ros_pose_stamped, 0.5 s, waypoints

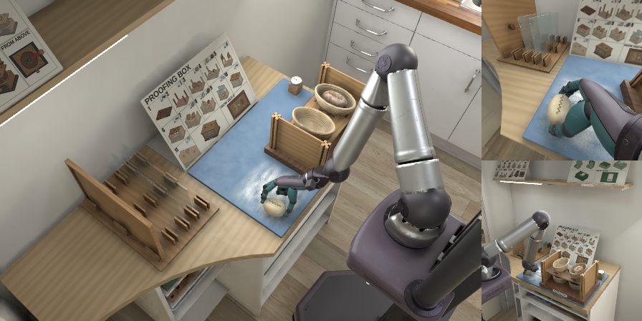R 419 101 45, -2 56 -83, 100 8 3, 69, tips 15 6 125, 24 89 126, 6 91 126, -10 43 56, -22 41 51. Base. Camera 37 675 1283, 39 -42 -82, -74 -67 -1
pose: {position: {x: 0.4193, y: 0.1006, z: 0.0451}, orientation: {x: -0.646, y: -0.705, z: -0.207, w: 0.206}}
gripper: {position: 0.0691}
thumb: {thumb_x: 0.0147, thumb_y: 0.0058, thumb_z: 0.1247}
index: {index_x: 0.0243, index_y: 0.0887, index_z: 0.1260}
middle: {middle_x: 0.0060, middle_y: 0.0911, middle_z: 0.1258}
ring: {ring_x: -0.0103, ring_y: 0.0427, ring_z: 0.0558}
little: {little_x: -0.0217, little_y: 0.0414, little_z: 0.0513}
base: {forward: 0.0000, left: 0.0000, turn_left: 0.000}

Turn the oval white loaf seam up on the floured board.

pose: {position: {x: 0.4193, y: 0.1000, z: 0.0446}, orientation: {x: -0.646, y: -0.705, z: -0.208, w: 0.205}}
gripper: {position: 0.0953}
thumb: {thumb_x: 0.0146, thumb_y: -0.0135, thumb_z: 0.1226}
index: {index_x: 0.0236, index_y: 0.1035, index_z: 0.1249}
middle: {middle_x: 0.0060, middle_y: 0.1079, middle_z: 0.1249}
ring: {ring_x: -0.0103, ring_y: 0.0427, ring_z: 0.0588}
little: {little_x: -0.0217, little_y: 0.0404, little_z: 0.0533}
base: {forward: -0.0001, left: -0.0001, turn_left: 0.000}
